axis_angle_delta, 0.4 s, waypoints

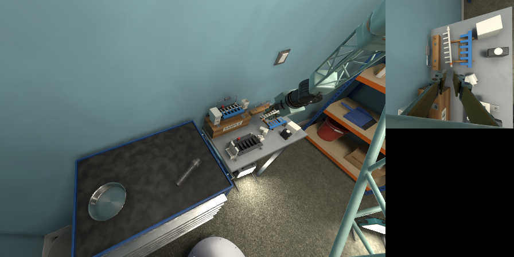R 869 309 126, 32 31 -89, -49 -75 -44, 23. Camera 37 259 819, 48 40 -78, 64 -77 0

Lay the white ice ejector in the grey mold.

position: 7.8 0.4 -1.1; rotation: -0.83 -0.55 0.10 28.3
